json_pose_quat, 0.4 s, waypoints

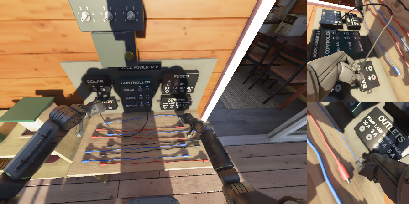R 575 -236 -4, 35 3 -94, 85 40 33, 0, tips 32 70 72, 17 90 104, 5 36 63, -8 33 55, -17 33 50. L 536 260 197, 61 34 -72, -48 88 0, 1, tips 12 -30 105, 14 -49 106, 5 -38 53, -9 -36 47, -18 -35 43. Base. Camera 133 -4 654, 70 -4 -71, -6 -100 0
{"right": {"position": [0.575, -0.236, -0.004], "rotation": [0.142, 0.535, 0.826, 0.110], "gripper": 0.000, "thumb": [0.032, 0.070, 0.072], "index": [0.017, 0.090, 0.104], "middle": [0.005, 0.036, 0.063], "ring": [-0.008, 0.033, 0.055], "little": [-0.017, 0.033, 0.050]}, "left": {"position": [0.536, 0.260, 0.197], "rotation": [0.364, -0.229, 0.898, 0.094], "gripper": 0.001, "thumb": [0.012, -0.030, 0.105], "index": [0.014, -0.049, 0.106], "middle": [0.005, -0.038, 0.053], "ring": [-0.009, -0.036, 0.047], "little": [-0.018, -0.035, 0.043]}, "base": [0.000, 0.000, 0.000]}

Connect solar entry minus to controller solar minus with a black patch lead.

{"right": {"position": [0.549, -0.239, 0.002], "rotation": [0.146, 0.540, 0.826, 0.060], "index": [0.018, 0.088, 0.105], "ring": [-0.008, 0.034, 0.055], "little": [-0.018, 0.033, 0.050]}, "left": {"position": [0.571, 0.250, 0.255], "rotation": [0.372, -0.104, 0.921, 0.044], "gripper": 0.000, "thumb": [0.016, -0.051, 0.096], "index": [0.017, -0.027, 0.096]}}
